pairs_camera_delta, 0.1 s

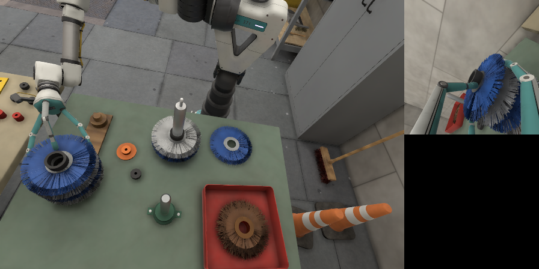R -436 39 603, 36 85 -38, -19 46 86, 124, tips 0 12 191, 83 48 199, -84 49 200. Base. Camera 782, 17 -52 -84

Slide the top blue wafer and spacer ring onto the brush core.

position x=+0 y=+0 z=+0 grip=+1 thumb thumb_x=+0 thumb_y=+18 thumb_z=-11 index index_x=-9 index_y=-5 index_z=+1 middle middle_x=+7 middle_y=-4 middle_z=+2 | base forward=+0 left=+0 turn_left=+0.0
